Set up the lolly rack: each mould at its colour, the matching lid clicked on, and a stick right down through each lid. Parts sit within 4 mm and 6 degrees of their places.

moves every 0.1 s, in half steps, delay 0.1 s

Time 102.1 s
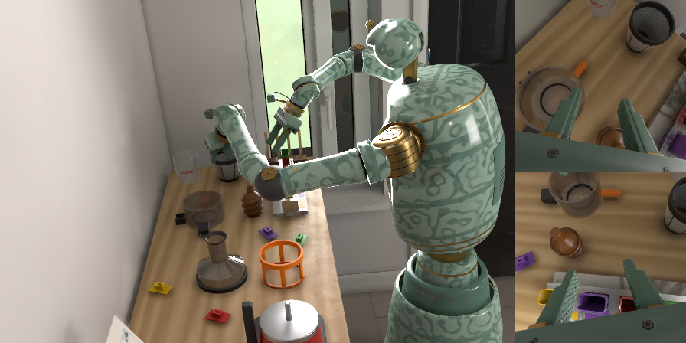C527 R492710701443580482469500595054e573662767 L450707684474583550588499547044e494684598

R499528394501488496500 L446500408500482500500
R500532397501488498500 L449500407500482500500
R500538395501488498500 L451502406500480500500
R499542399501488498500 L454504404498480499500
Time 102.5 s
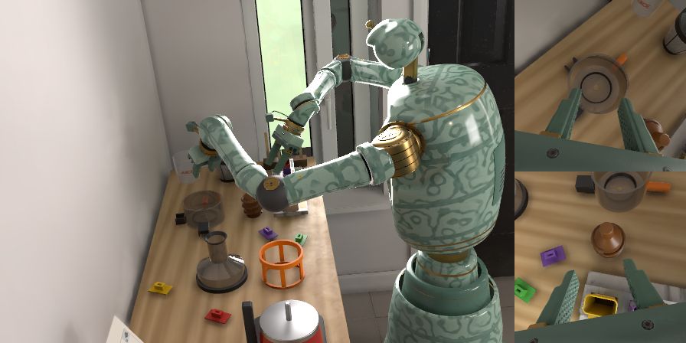C527 R492717678447582478461500592054e559665754 L438707664468583546581499559044e495684584

R498548402501488498500e457524429 L455506401497482501500
R495554408501488498500 L458506400499482502500
R493562414501488498500 L462508401500482500500
R488566433500490500500 L466510401500482500500
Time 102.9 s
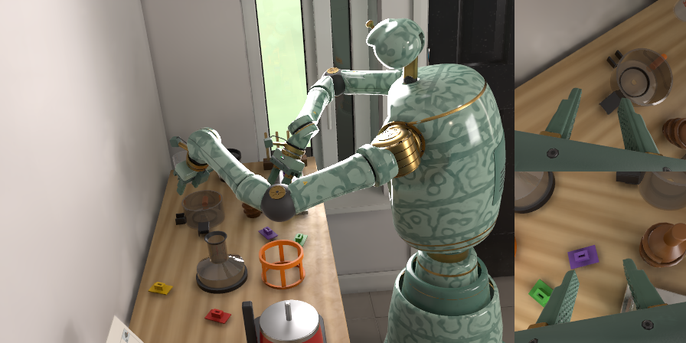C527 R491729656451583474453500588054e549671738 L428708642461583540572499570044e498684572

R485562456 L469512400500482500500
R491538479 L471514398500482500500
L476518398500480500500
L477522399497480501500
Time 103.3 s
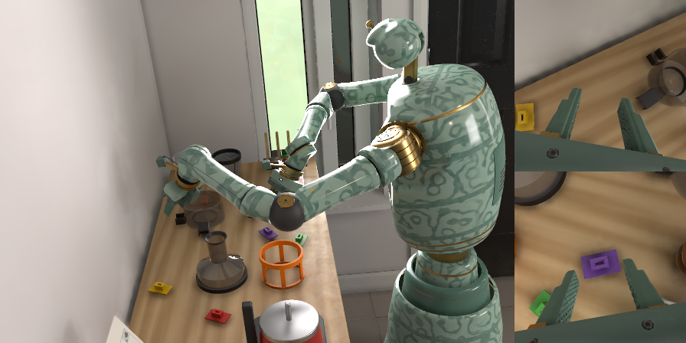C527 R488740648452583472450500586054e546680727 L421712617456583534560499580044e503684559

R502498501 L481528400497482501500
L485538402500482500500
L489548408500482500500e525520469
L491566424500482500500
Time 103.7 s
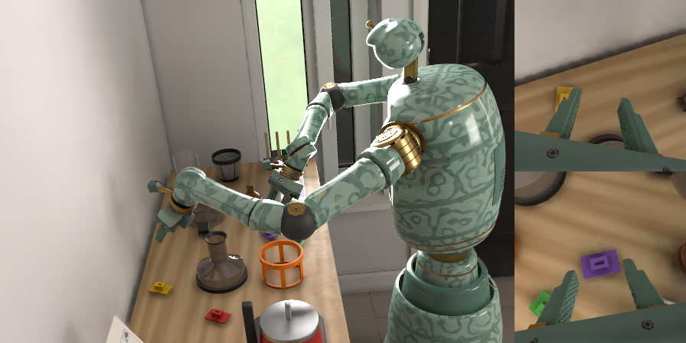C527 R488740648451583472450500586054e546680727 L417719598452583528549499587044e507685552

L490580442500482500500
L485580468499488502500
L485570490499494502500
L491540501
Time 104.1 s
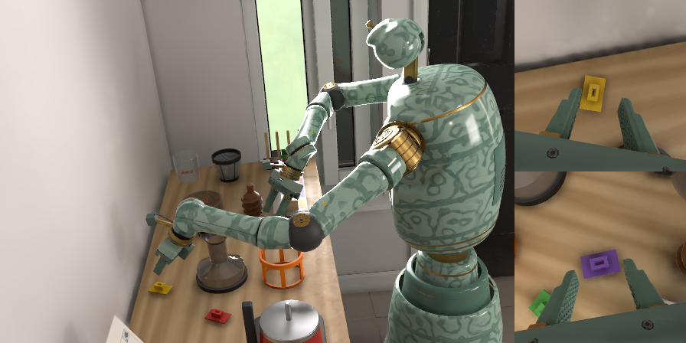C527 R488740648451583472450500587054e546680727 L414736587449583523540500592044e511692550

L497512501
hold
L502498501
R498502499500498500486
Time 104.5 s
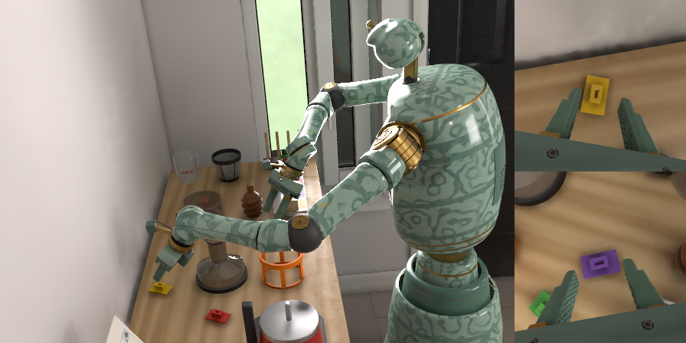C527 R488739648451583472450500587054e546680727 L413739587448583522539500592044e510694552

R490518492
R483534483
R483538483
R485530488500500500500
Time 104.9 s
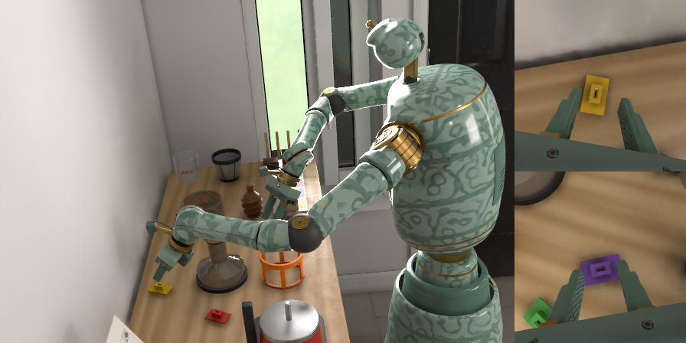C527 R485746645452583472449500586040e545684723 L413740587449583522539500592044e510694552

R492524493
R495518496
R498510499
hold
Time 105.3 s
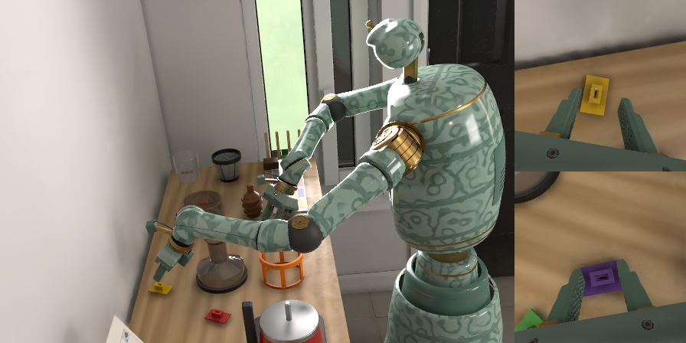C527 R484750644452583472449500586040e545687721 L413739587448583522539500592044e510694552

hold
R502498501500500500478
hold
hold
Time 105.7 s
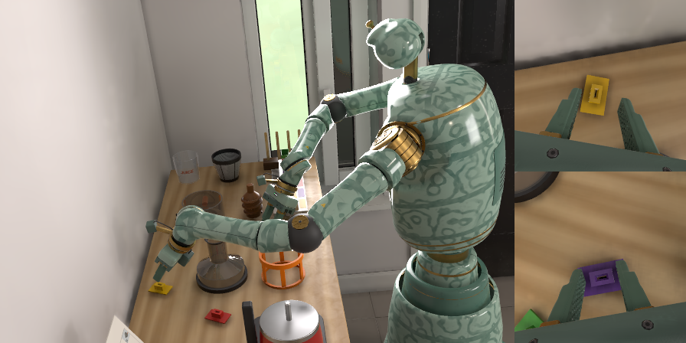C527 R484750644452583472449500586025e545687721 L413739587448583522539500592044e510694552

hold
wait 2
R500464500500504500500
R499426502500510500500
R503404508500516500500
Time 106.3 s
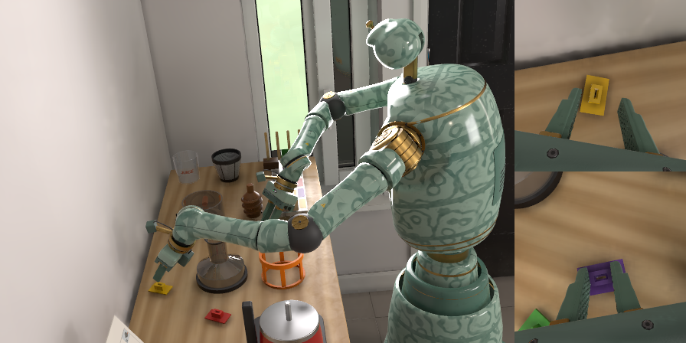C527 R484745644451583473451500587025e545685721 L413740587449583522539500592044e510694552

R507398516500518500500
R514402531500520500500
R521414549500520500500
R531432570500520500500
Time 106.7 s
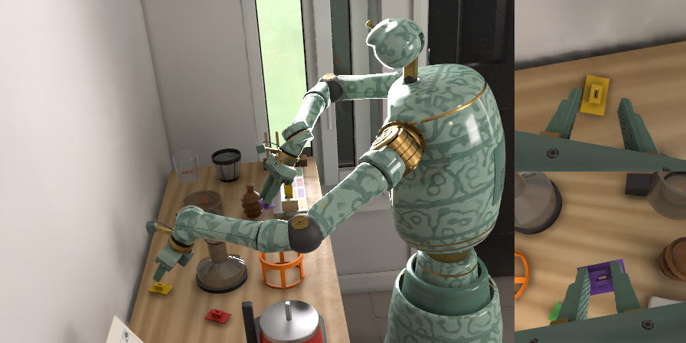C527 R486724649448583480464500593025e544671725 L413740587449583522539500592044e510694552

R538450584501520498500
R543468592501520498500e535462574
R546482596500520500500
R547492598500522500500
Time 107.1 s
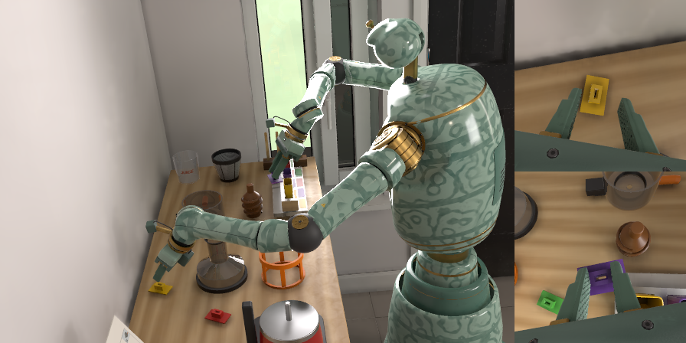C527 R494714668445583487478500598025e550662739 L413739587448583522540500592044e510694552

R547498600501522498500
R547506598501520498500
R544514595501518498500
R532532577501514498500
